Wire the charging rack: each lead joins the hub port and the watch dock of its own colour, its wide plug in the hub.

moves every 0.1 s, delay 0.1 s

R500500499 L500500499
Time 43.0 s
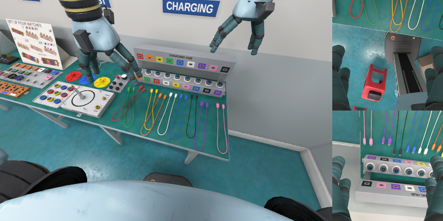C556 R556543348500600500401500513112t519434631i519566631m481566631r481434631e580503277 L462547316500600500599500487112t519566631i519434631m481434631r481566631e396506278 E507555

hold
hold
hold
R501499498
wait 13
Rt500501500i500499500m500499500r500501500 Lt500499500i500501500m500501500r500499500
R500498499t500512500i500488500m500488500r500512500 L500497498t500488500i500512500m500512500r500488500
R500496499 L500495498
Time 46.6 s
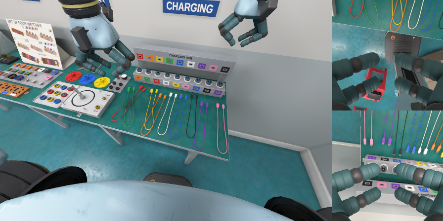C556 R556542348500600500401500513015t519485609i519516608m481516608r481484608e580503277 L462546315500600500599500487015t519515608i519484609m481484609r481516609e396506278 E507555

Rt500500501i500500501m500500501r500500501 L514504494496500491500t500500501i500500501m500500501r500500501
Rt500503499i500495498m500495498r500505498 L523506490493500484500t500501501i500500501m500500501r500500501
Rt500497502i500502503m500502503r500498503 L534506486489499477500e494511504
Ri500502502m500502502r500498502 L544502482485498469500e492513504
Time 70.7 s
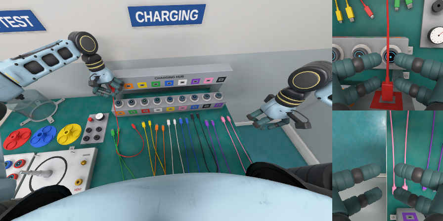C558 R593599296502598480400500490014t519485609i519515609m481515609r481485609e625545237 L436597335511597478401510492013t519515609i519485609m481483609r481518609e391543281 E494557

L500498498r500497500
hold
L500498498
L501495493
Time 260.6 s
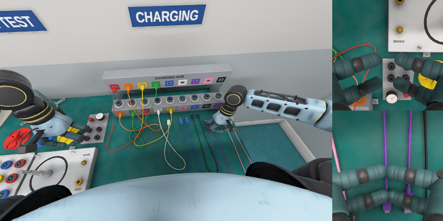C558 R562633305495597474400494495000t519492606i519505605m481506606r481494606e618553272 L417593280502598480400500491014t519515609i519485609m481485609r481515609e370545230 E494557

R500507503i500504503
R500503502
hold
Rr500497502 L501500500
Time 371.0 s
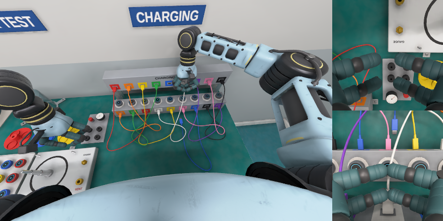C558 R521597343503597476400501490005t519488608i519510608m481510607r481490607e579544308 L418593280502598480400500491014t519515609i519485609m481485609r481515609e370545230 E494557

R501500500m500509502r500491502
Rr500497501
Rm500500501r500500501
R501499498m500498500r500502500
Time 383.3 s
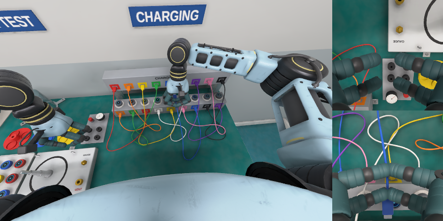C558 R508597325501597474400499491000t519497608i519506610m481505609r481494609e577545308 L418593279502598480400500491014t519515609i519485609m481485609r481515609e370545230 E494557

R491501529
R496503518
hold
R501501502501500500500
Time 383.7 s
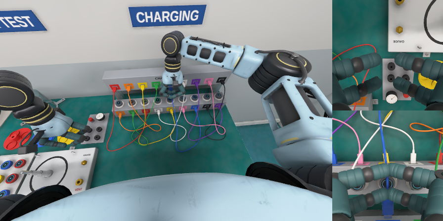C558 R505597333501597474400498491000t519497608i519506610m481505609r481494609e571545309 L418593279502598480400500491014t519515609i519485609m481485609r481515609e370545230 E494557

R501500500
hold
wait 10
R500500505
R500500511
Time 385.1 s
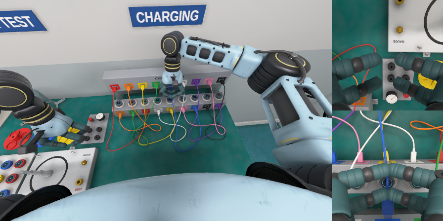C558 R505597334501597474400498491000t519497608i519506610m481505609r481494609e571545310 L418593279502598480400500491014t519515609i519485609m481485609r481515609e370545230 E494557

R500500512501500499500
R500500510
R500499507
R500499506
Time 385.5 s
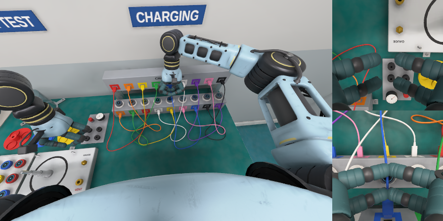C558 R505598338502597475400499491000t519497608i519506610m481505609r481494609e568545310 L418593279502598480400500491014t519515609i519485609m481485609r481515609e370545230 E494557

R501499508
R501499511
R500500513
R499500515
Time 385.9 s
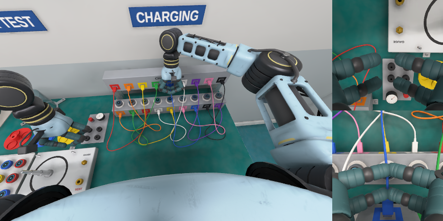C558 R504597341502597475400499491000t519497608i519506610m481505609r481494609e566545311 L418593280502598480400500491014t519515609i519485609m481485609r481515609e370545231 E494557

R500500512
hold
R501501506m500481479
R501501502
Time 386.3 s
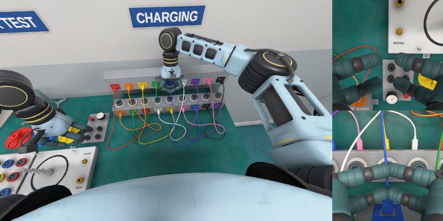C557 R504597343502597475400500490000t519497608i519506610m481505609r481494609e565546313 L418593280502598481400500491014t519515609i519485609m481485609r481515609e370545232 E494557

R502501500
R502500499
R501500499
R501500499
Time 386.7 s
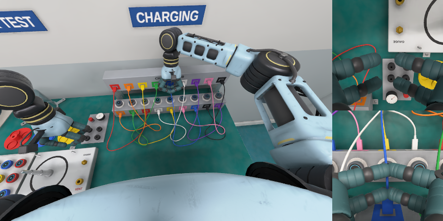C558 R504597341502597476400499491000t519497608i519506610m481505609r481494609e566545311 L418593280502598480400500491014t519515609i519485609m481485609r481515609e370545231 E494557

R501500501
R501500502
hold
hold
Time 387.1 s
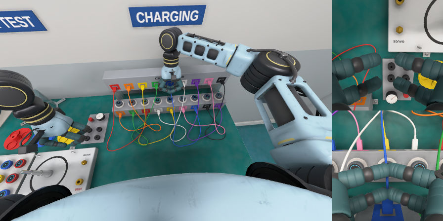C558 R504597341502597475400499491000t519497608i519506610m481505609r481494609e566546311 L418593280502598480400500491014t519515609i519485609m481485609r481515609e370545230 E494557

hold
R501500502
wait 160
Rt500513488
Rt500508492i500485485m500487486r500514486
Rt500497498i500498495m500499495r500502495
Rt500489500i500508499m500509499r500492499
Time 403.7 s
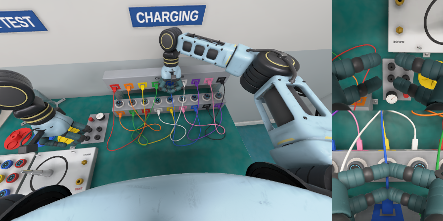C558 R504597341502597475400499491000t519496608i519506610m481505609r481494609e566546311 L418593280502598480400500491014t519515609i519485609m481485609r481515609e370545231 E494557

Rt500490501i500510500m500510500r500490500
Rm500511501r500489501
Rm500508502r500491502
Rm500502501
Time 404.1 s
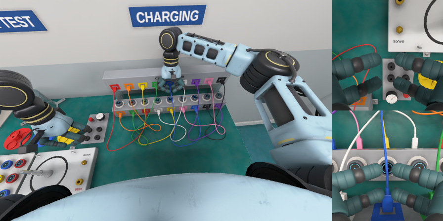C558 R504598342502597475400500491012t519486609i519514609m481515608r481485608e566545311 L418593279502598480400500491014t519515609i519485609m481485609r481515609e370545230 E494557

Rr500500501
Rr500502500
R501499498m500499500r500503500
R501499498
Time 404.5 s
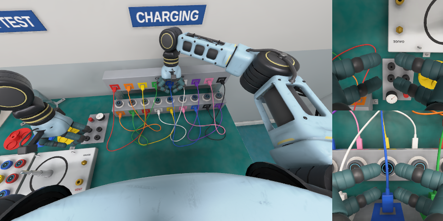C558 R504597341502597475400500491014t519485609i519515609m481516609r481484609e566545311 L418593279502598480400500491014t519515609i519485609m481485609r481515609e370545230 E494557

R501497496
R502494490
R502491482e510494498
R501496470500498500500e515496497
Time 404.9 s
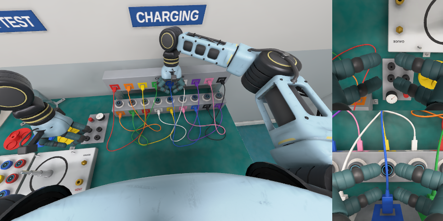C558 R504596338502597476400499491014t519485609i519515609m481515609r481485609e568545310 L418593279502598480400500491014t519515609i519485609m481485609r481515609e370545230 E494557

R500504461500496500500e516502497
R498515456499495500500e514508497
R496522456499495500500e509510498
R496527459499495500500
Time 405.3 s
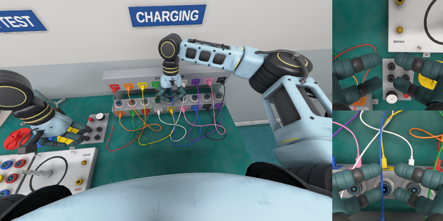C558 R503599325503597476401500486014t519485609i519515609m481515609r481485609e573546309 L418593279502598480400500491014t519515609i519485609m481485609r481515609e370545230 E494557

R497529464500495500500
R498527474500496500500
R500523484
R500515493
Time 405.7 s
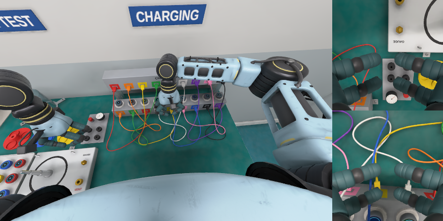C558 R502609315505597476402500481014t519485609i519515609m481515609r481485609e574550309 L418592279502598480400500491014t519515609i519485609m481485609r481515609e370545230 E494557

hold
hold
hold
hold
R501507502500499500500t500499500
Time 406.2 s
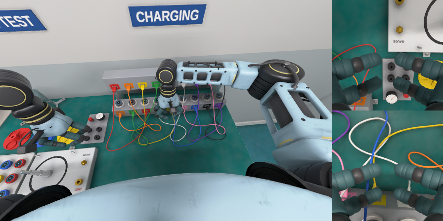C558 R502611315505597476402500481014t519485609i519515609m481515609r481485609e574551309 L418592279502598480400500491014t519515609i519485609m481485609r481515609e370545230 E494557

R500514504500498500500
R502518506
R504518506500498500500
R508515505
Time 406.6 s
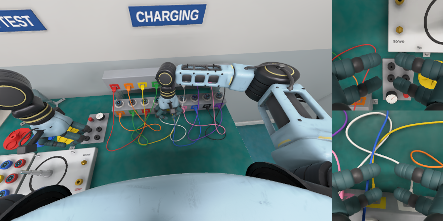C558 R502616317505597476402500479015t519484609i519515609m481515609r481485609e573553309 L418593279502598480400500491014t519515609i519485609m481485609r481515609e370545230 E494557

R511512505
R513510504
R513510504
R511510504
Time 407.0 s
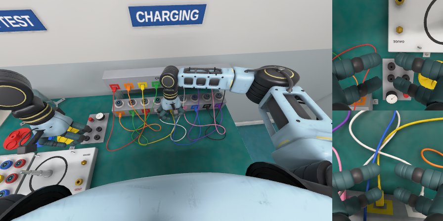C558 R506620318505597476402500478015t519484609i519515609m481515609r481485609e575555308 L418592279502598480400500491014t519515609i519485609m481485609r481515609e370545230 E494557

R508511504r500499500
R505511504
R503510503
R501507501
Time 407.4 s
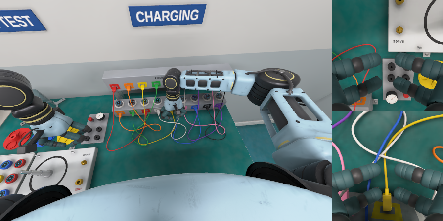C558 R508624320506597476402500478015t519484609i519515609m481515609r481484609e576557308 L418592279502598480400500491014t519515609i519485609m481485609r481515609e370545230 E494557

hold
hold
Rt500505500i500495500m500495500r500505500
hold
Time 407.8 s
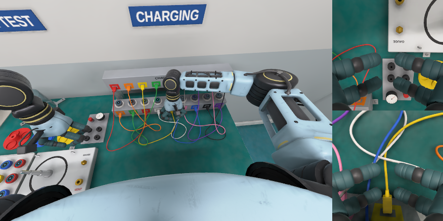C558 R508625320506597476402500478013t519485609i519515609m481515609r481485609e576557308 L418593279502598480400500491014t519515609i519485609m481485609r481515609e370545230 E494557

Rt500505500i500495500m500495500
R501500500t500505500i500495500m500495500r500505500
Rt500505500i500495500m500495500r500505500
Rt500505500i500495500m500495500
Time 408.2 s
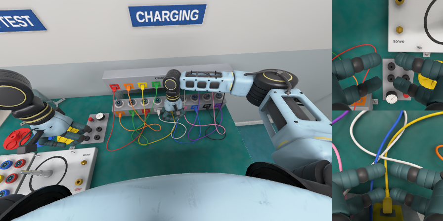C558 R508625320506597476402500478000t519492609i519509609m481509609r481491609e576557308 L418592279502598480400500491014t519515609i519485609m481485609r481515609e370545230 E494557

Rt500505500i500495500m500495500r500505500
Rt500505500i500495500m500495500r500505501
Rt500506499i500494499m500499499r500505500
Ri500493498m500500499r500500499
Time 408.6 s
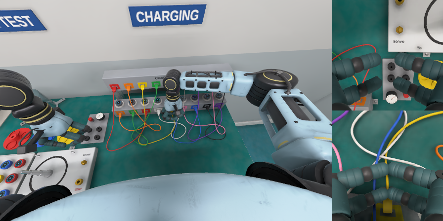C558 R508625320506597476402500478000t519495611i519507612m481506611r481494610e576557308 L418593279502598480400500491014t519515609i519485609m481485609r481515609e370545230 E494557

Rt500505495i500492493m500492494r500506494
Rt500510490i500484485m500485488r500513488
Rt500514485i500478477m500479480r500520481
Rt500515485i500478475m500478477r500521478
Ri500478476
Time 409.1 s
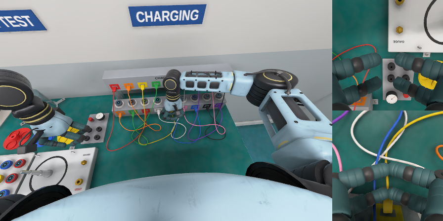C558 R508625320506597476402500478000t519497609i519506610m481505610r481494610e576557308 L418593279502598480400500491014t519515609i519485609m481485609r481515609e370545230 E494557

R501501499
Rt500514487
hold
hold
hold
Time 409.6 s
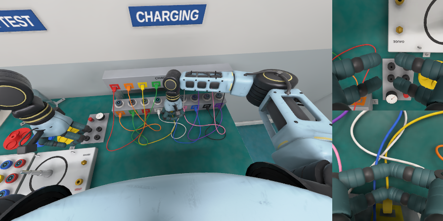C558 R508625320505597476402500478000t519497609i519506610m481505610r481494610e576557308 L418593279502598480400500491014t519515609i519485609m481485609r481515609e370545230 E494557

hold
R499499499500504501500e499496501
R498499499500507501500e499496501
R497498499500509500500
R497498499500509500500
hold
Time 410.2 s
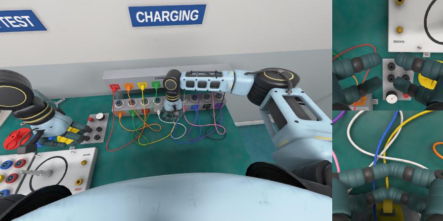C558 R507625320503597476401500486000t519497609i519506610m481505610r481494610e576556308 L418593279502598480400500491014t519515609i519485609m481485609r481515609e370545230 E494557

R499499499
hold
hold
hold
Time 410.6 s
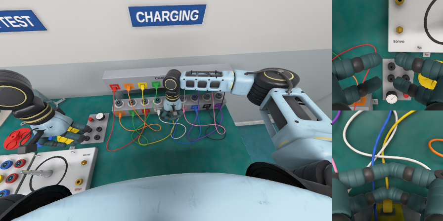C558 R506625320502597476401500490000t519497609i519506610m481505610r481494610e576556308 L418593279502598480400500491014t519515609i519485609m481485609r481515609e370545230 E494557

R500500503
R500500506
R500499509
R500499511
hold
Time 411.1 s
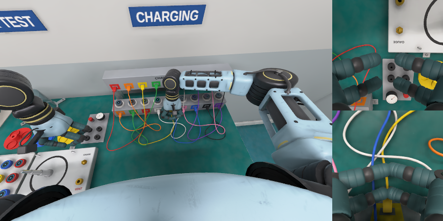C558 R506625321503597475401500489000t519497609i519506610m481505610r481494610e575557309 L418593280502598480400500491014t519515609i519485609m481485609r481515609e370545231 E494557

hold
R501501506
R501501501
R502501499
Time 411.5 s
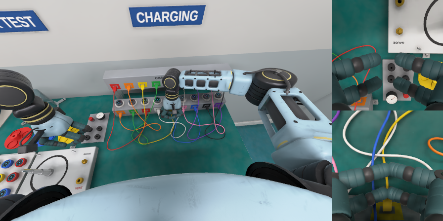C557 R506625322502597476401500490000t519497609i519506610m481505610r481494610e575557309 L418593280502598480400500491014t519515609i519485609m481485609r481515609e370545232 E494557

R502501498
R501500498
hold
R501500500
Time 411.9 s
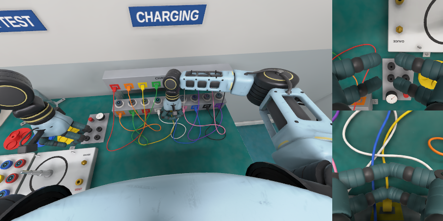C558 R506625320502597476401500490000t519497609i519506610m481505610r481494610e576556308 L418593280502598480400500491014t519515609i519485609m481485609r481515609e370545230 E494557

R501500502
hold
hold
hold
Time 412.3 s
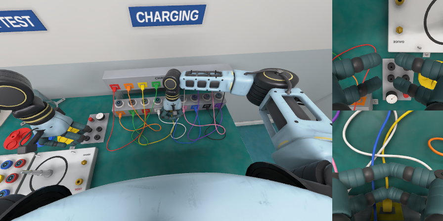C558 R506625321502597476401500490000t519497609i519506610m481505610r481494610e575556308 L418593280502598480400500491014t519515609i519485609m481485609r481515609e370545231 E494557

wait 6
Rt500509491i500483483m500484483r500517483
Rt500498497i500496493m500497493r500504493
Rt500490500i500507498m500508498r500493498
Rt500489501i500510500m500510499r500490499
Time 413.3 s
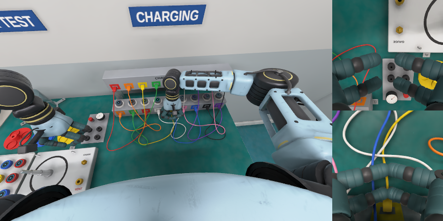C558 R506625321502597476401500490000t519493608i519506608m481506608r481493608e575557308 L418593280502598480400500491014t519515609i519485609m481485609r481515609e370545231 E494557

Ri500509501m500511501r500489501
Rm500509501r500491501
Rt500499500i500502500m500503500r500497500
Rr500501500
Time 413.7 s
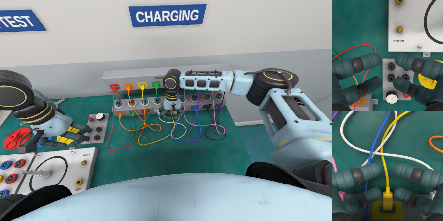C558 R506625321502597476401500490014t519485609i519515609m481517609r481483609e575556308 L418593279502598480400500491014t519515609i519485609m481485609r481515609e370545230 E494557

Rm500498500
R501499498
hold
R501497497
R501488495
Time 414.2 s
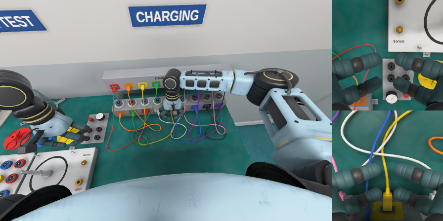C558 R506624321502597476401500490014t519485609i519515609m481515609r481485609e575556308 L418593279502598480400500491014t519515609i519485609m481485609r481515609e370545230 E494557

R502476493
R502464491
R505457488
R515458486
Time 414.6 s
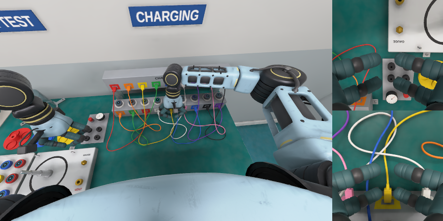C558 R507614318502597476401500490014t519485609i519515609m481515609r481485609e578552307 L418593279502598480400500491014t519515609i519485609m481485609r481515609e370545230 E494557

R530464484
R545476484500500500500e542486482
R556487485t500495500i500505500m500505500r500495500
R561493486t500487504i500514504m500513504r500487504
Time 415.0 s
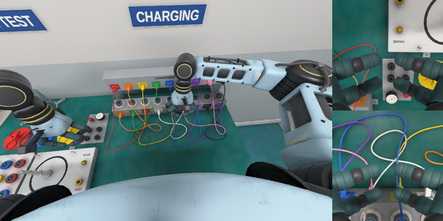C558 R519604313502597477401499490016t519484609i519516609m481516609r481484609e591547302 L418592279502598480400500491014t519515609i519485609m481485609r481515609e370545230 E494557

R563496486500500499500t500479510i500522511m500522511r500478511
R563497485t500482510
R563497485501500499500
R563497485
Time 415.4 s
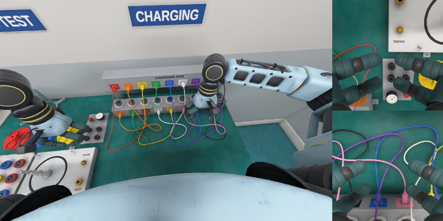C558 R541602308502598478401499490056t519463620i519536619m481536619r481464619e609546287 L418592279502598480400500491014t519515609i519485609m481485609r481515609e370545230 E494557

R563497486
R563497485500500499500
R563497485
R563497485
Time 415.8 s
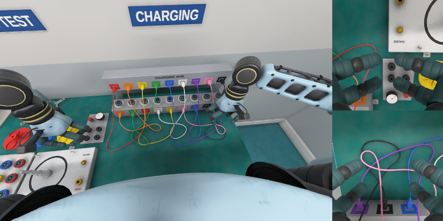C558 R562601303501598479400499490059t519462620i519537620m481537620r481463620e621546267 L418592280502598480400500491014t519515609i519485609m481485609r481515609e370545230 E494557

R563497486501500499500
R562497486
R560497486
R552497488
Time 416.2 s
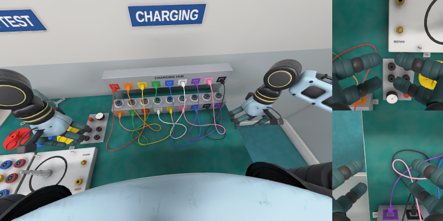C558 R583600299501598480400499490059t519462620i519537620m481537620r481463620e625545246 L418592280502598480400500491014t519515609i519485609m481485609r481515609e370545231 E494557

R542498490500500499500e500501468 Le500499500
R526499493
hold
hold
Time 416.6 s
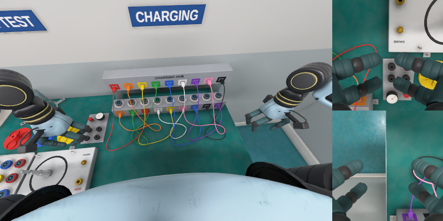C558 R594600296501598480400499490059t519462620i519537620m481537620r481463620e625545238 L418592280502598480400500491014t519515609i519485609m481485609r481515609e370545231 E494557

hold
hold
hold
hold
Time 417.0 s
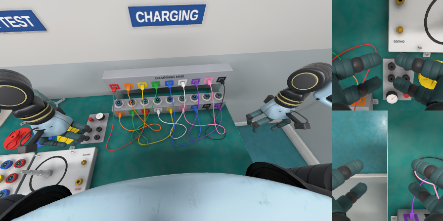C558 R594600296502598480400500490059t519462620i519537620m481537620r481463620e625545238 L418592280502598480400500491014t519515609i519485609m481485609r481515609e370545231 E494557

hold
hold
hold
hold
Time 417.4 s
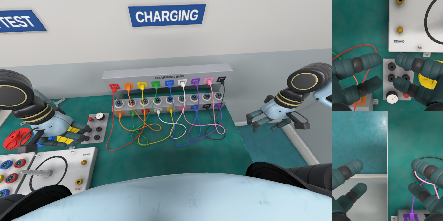C558 R594600296502598480400500490059t519462620i519537620m481537620r481463620e625545238 L418592280502598480400500491014t519515609i519485609m481485609r481515609e370545231 E494557

done
